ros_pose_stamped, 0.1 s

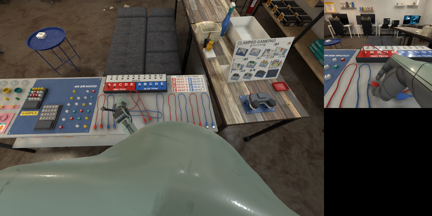R 454 434 25, 2 56 -83, 100 -5 0, 12, tips 19 35 148, 21 78 150, 8 53 89, -13 48 80. Base. Camera 93 15 846, 45 10 -88, 23 -97 0
pose: {position: {x: 0.4539, y: 0.4337, z: 0.0246}, orientation: {x: -0.692, y: -0.659, z: -0.212, w: 0.206}}
gripper: {position: 0.0115}
thumb: {thumb_x: 0.0191, thumb_y: 0.0345, thumb_z: 0.1484}
index: {index_x: 0.0209, index_y: 0.0776, index_z: 0.1503}
middle: {middle_x: 0.0079, middle_y: 0.0526, middle_z: 0.0895}
ring: {ring_x: -0.0134, ring_y: 0.0483, ring_z: 0.0798}
base: {forward: 0.0000, left: 0.0000, turn_left: 0.000}

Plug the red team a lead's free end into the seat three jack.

pose: {position: {x: 0.4540, y: 0.4338, z: 0.0164}, orientation: {x: -0.691, y: -0.659, z: -0.216, w: 0.206}}
gripper: {position: 0.0112}
thumb: {thumb_x: 0.0189, thumb_y: 0.0339, thumb_z: 0.1481}
index: {index_x: 0.0202, index_y: 0.0781, index_z: 0.1496}
middle: {middle_x: 0.0081, middle_y: 0.0523, middle_z: 0.0889}
ring: {ring_x: -0.0134, ring_y: 0.0485, ring_z: 0.0791}
